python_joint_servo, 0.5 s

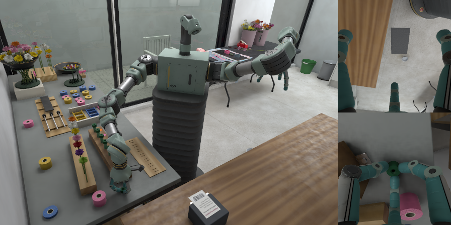R joints 72 19 -85 56 105 -96 71, 615 -165 17, 0 0 -100, 100 -8 0, 19, tips 0 -20 144, 14 8 143, -14 8 143. L joints 119 29 46 124 12 120 64, 48 504 405, 0 0 -100, 0 -100 0, 142, tips 0 82 147, 71 -41 147, -71 -41 147. Torso joints 396. Base. Camera 1271 154 858, -85 -15 -51, -20 98 4
right.servo_j([1.250, 0.337, -1.476, 0.986, 1.830, -1.667, 1.243])
right.gripper.move(0.019)
right.move_thumb(0.000, -0.020, 0.144)
right.move_index(0.014, 0.008, 0.143)
right.move_middle(-0.014, 0.008, 0.143)
left.servo_j([2.079, 0.500, 0.801, 2.169, 0.205, 2.097, 1.111])
left.gripper.move(0.142)
left.move_thumb(0.000, 0.082, 0.147)
left.move_index(0.071, -0.041, 0.147)
left.move_middle(-0.071, -0.041, 0.147)
torso.move(0.396)
base.move(0.000, 0.000, 0.000)

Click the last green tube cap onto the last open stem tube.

right.servo_j([1.250, 0.337, -1.476, 0.986, 1.828, -1.665, 1.243])
right.gripper.move(0.027)
right.move_thumb(0.000, -0.021, 0.147)
right.move_index(0.017, 0.010, 0.147)
right.move_middle(-0.018, 0.011, 0.147)
